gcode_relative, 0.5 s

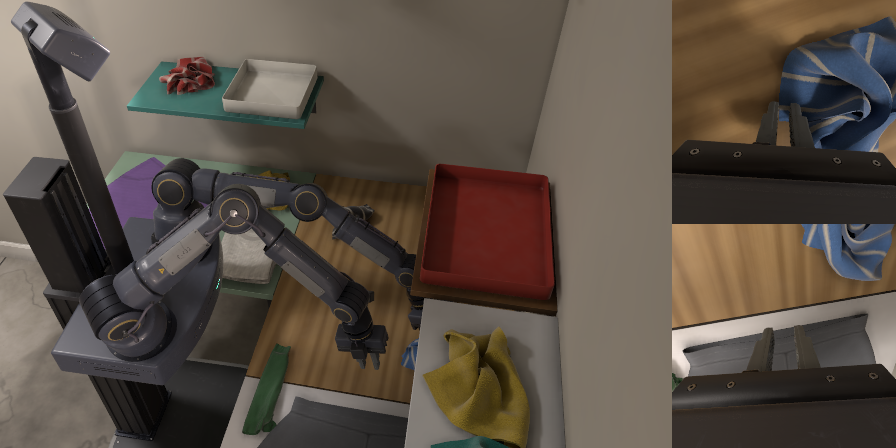R 598 -101 881, 21 -1 -98, 98 -5 21, 23. L 769 78 767, 44 -25 -86, -48 -88 2, 12. Base. Camera 681 -927 2154, -13 70 -70, 99 16 -2

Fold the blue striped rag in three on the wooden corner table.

T2 G91 G1 X0.0 Y-0.7 Z0.1 A0.0 B0.0 C0.0 S7.0
